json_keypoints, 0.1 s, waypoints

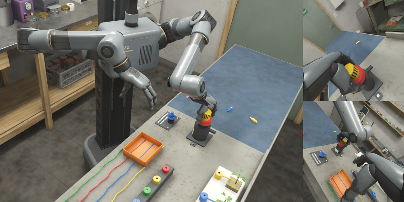R 495 -199 234, 0 0 -100, 71 70 0, 96, tips 17 -13 122, 29 106 123, 6 107 125, -18 107 121. L 586 77 115, 0 0 -100, 21 -98 0, 50, tips 18 -13 124, 27 -81 125, 6 -79 125, -15 -72 121. Base. Camera 1234 -654 887, -65 46 -60, 51 86 10
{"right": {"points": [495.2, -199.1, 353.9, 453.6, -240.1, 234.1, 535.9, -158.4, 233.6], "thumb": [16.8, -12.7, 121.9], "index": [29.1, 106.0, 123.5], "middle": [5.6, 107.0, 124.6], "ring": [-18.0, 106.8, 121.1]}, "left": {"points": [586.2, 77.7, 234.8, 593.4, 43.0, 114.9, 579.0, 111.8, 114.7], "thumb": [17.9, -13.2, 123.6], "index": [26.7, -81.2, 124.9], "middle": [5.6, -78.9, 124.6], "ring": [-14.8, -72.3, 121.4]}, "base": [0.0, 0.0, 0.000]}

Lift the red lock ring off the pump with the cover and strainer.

{"right": {"points": [495.3, -200.0, 354.2, 453.8, -240.8, 234.3, 536.4, -159.4, 234.1]}, "left": {"points": [586.3, 76.8, 235.2, 591.7, 49.1, 115.2, 580.8, 104.2, 115.1], "thumb": [20.7, -42.0, 117.6], "index": [24.6, -61.7, 121.7], "middle": [5.6, -68.2, 122.2], "ring": [-15.1, -72.2, 121.4]}, "base": [0.0, 0.0, 0.001]}
